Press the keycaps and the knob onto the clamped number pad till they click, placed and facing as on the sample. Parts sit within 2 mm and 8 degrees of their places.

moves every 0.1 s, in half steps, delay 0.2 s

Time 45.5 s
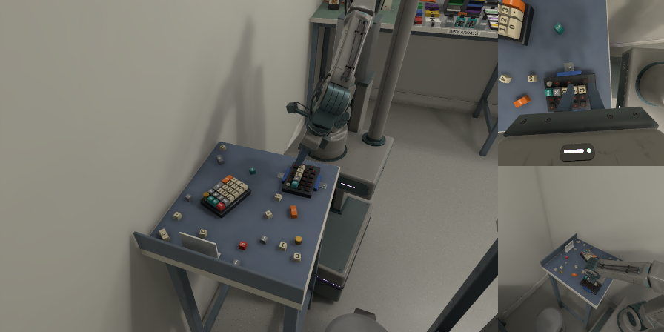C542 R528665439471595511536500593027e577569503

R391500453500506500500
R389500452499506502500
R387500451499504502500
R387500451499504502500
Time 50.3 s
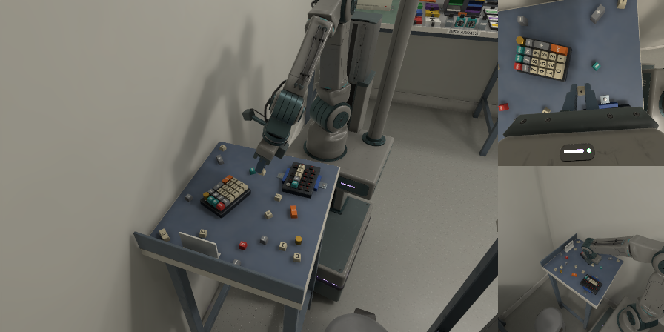C542 R502664430471595512540500592013e557569492

R598516547501498498500
R566514530501498498500
R531508514
hold
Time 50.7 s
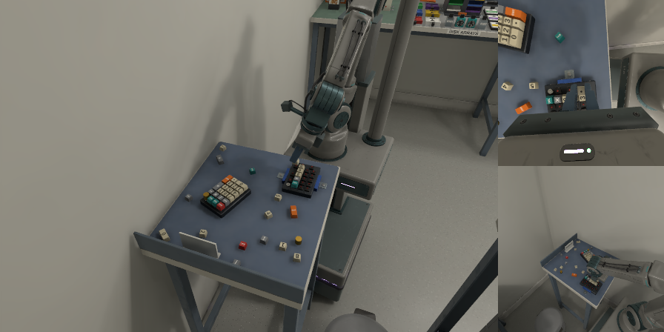C542 R527666442470595511537500593013e580570504

R501500498
hold
R501502498500498500500
R500510500
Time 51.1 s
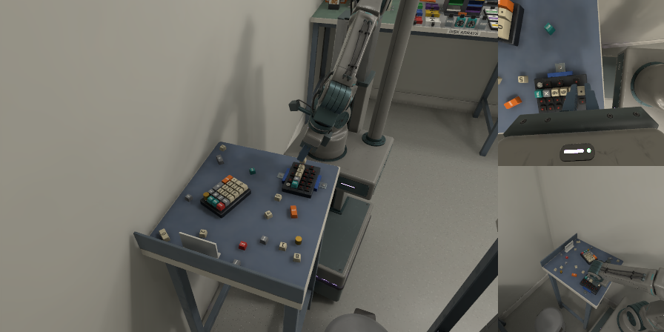C542 R531667444471595512537500593013e583570507

R500518500
R500516500
R500508500
hold
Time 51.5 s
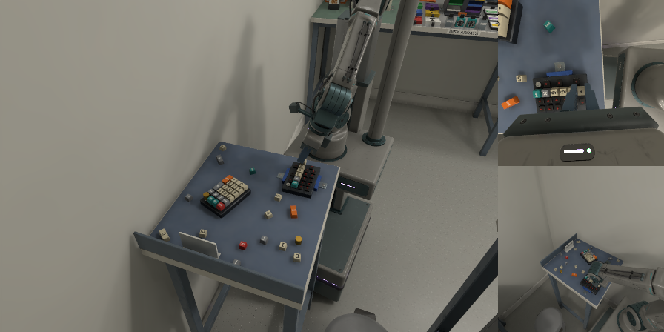C542 R531669444471595511536500593013e582570506

R500502500500500500510
R500500500500500500505
hold
hold
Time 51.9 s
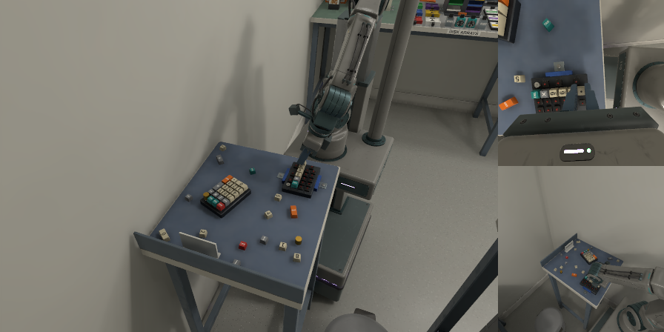C542 R531670444471595511536500593022e581570505

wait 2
R500494500
R500490500
R500492500
hold
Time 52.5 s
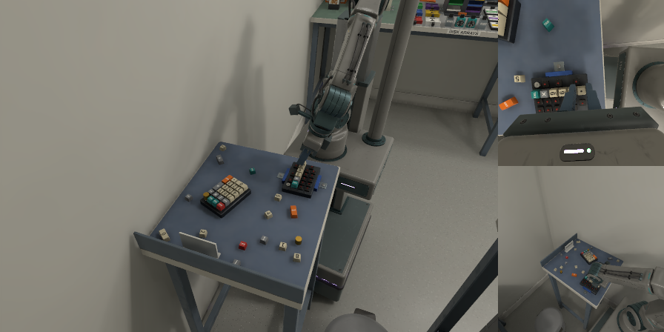C542 R531670444471595511536500593018e581570506

hold
R500500500500500500481
hold
hold
